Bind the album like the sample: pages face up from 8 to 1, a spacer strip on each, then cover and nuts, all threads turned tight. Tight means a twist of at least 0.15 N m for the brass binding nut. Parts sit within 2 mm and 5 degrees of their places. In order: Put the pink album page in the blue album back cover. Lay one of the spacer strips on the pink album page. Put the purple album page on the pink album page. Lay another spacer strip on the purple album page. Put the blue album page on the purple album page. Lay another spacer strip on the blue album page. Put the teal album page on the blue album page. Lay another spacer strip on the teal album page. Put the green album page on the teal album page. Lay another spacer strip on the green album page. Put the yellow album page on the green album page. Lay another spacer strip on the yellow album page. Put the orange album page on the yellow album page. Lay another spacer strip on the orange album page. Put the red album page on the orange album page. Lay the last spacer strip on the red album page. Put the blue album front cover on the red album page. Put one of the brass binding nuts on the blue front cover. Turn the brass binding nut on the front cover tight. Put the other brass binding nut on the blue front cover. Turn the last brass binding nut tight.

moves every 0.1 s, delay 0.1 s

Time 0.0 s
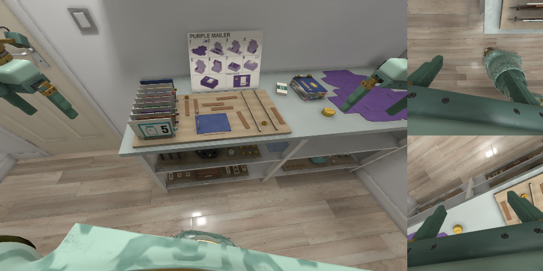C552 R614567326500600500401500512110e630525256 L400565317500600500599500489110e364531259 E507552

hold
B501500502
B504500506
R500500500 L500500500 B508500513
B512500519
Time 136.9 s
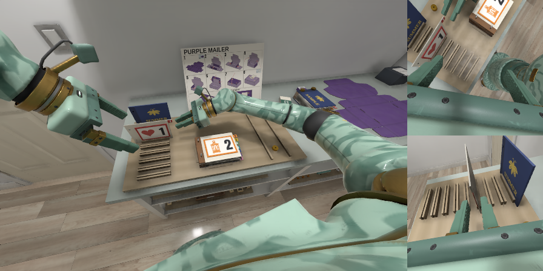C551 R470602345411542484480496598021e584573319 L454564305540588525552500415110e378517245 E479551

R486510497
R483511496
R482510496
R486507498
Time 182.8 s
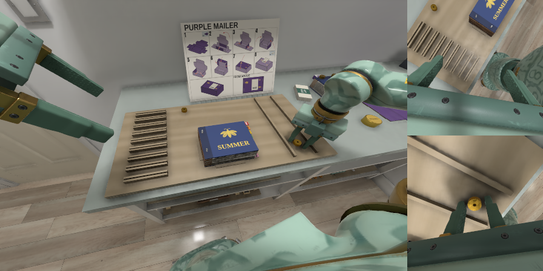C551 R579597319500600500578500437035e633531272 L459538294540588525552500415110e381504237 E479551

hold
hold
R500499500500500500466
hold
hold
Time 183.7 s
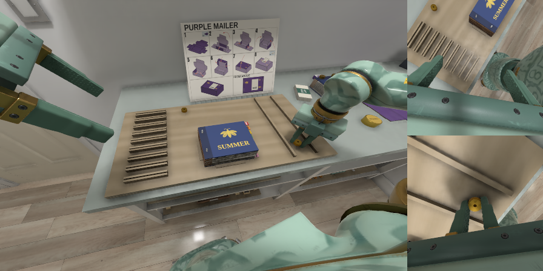C551 R578596320500600500578500437022e633531272 L459538294540588525552500415110e381504237 E479551

R481480500500499503500
R466477501500498505500
R451477501500498508500
R442478501500498509500
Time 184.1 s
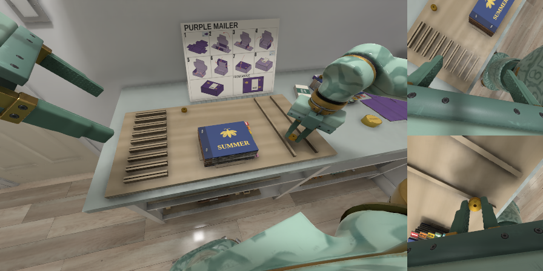C551 R566587320493600500579505439022e630535280 L459538294540588525552500415110e381504237 E479551

R438480501500497508500
R437483502500496506500e465517556
R437487502500496503500
R437491502500495501500
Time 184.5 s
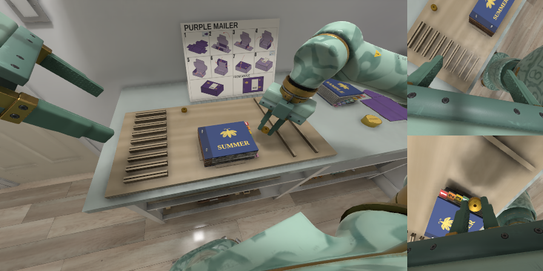C551 R540580321486599500581511443022e616542303 L459538294540588525553500415110e381504237 E479551

R437494501500495499500
R438495501500494496500
R438495501501494494500
R443497501501494493500
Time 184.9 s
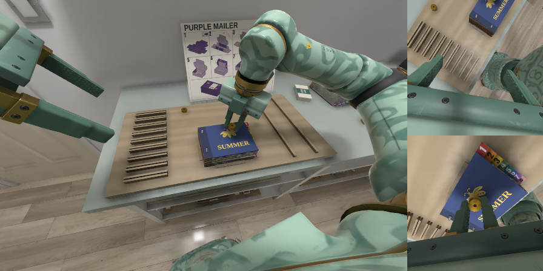C551 R514578321492600500586507450022e588544323 L459539294540588525552500415110e382504237 E479551

R453500501501495493500
R467503501500496495500
R482505501
R494504501500499500500
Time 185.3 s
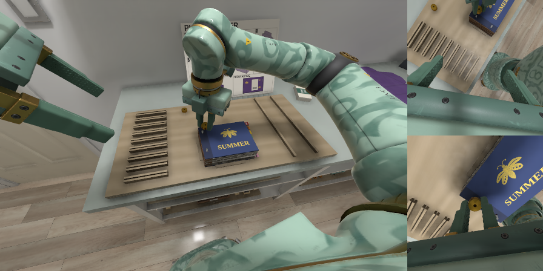C551 R499579322500600500589500455022e570541329 L459539294540588525552500415110e382504237 E479551

R499502500
hold
hold
hold
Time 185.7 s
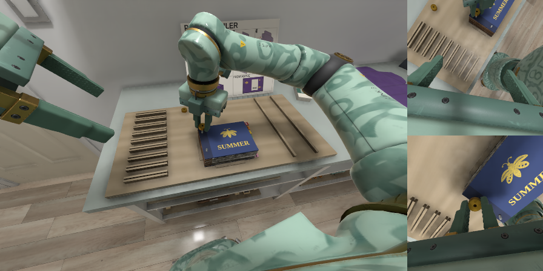C551 R499579322500600500589500455022e570541329 L459539294540588525552500415110e381504237 E479551

hold
hold
R501500500
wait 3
R500500499
R500501499
R500502498501500500500
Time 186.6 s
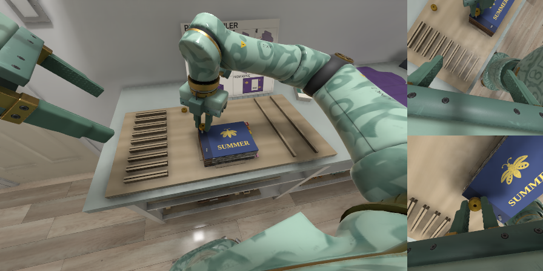C551 R499580322500600500589500455022e570541329 L459539294540588525552500415110e381504237 E479551

R499504498
R499504498
R500504499
R500504500
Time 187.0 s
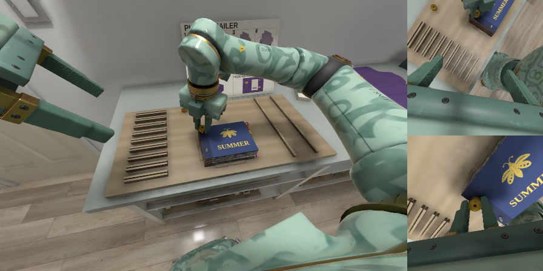C551 R499581321500600501589500455022e570543328 L459539294540588525552500415110e382504237 E479551

R500504500
R500503500
R501502499
R501502499
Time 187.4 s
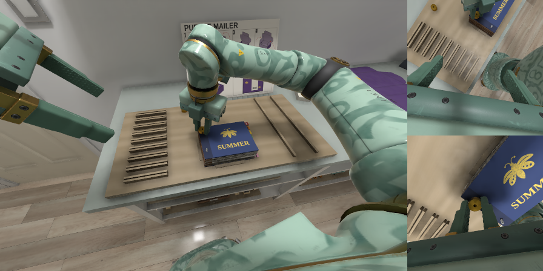C551 R499583322500600501589500455022e570544328 L459539294540588525552500415110e382504237 E479551

R500502499
hold
hold
R501501500500519501500
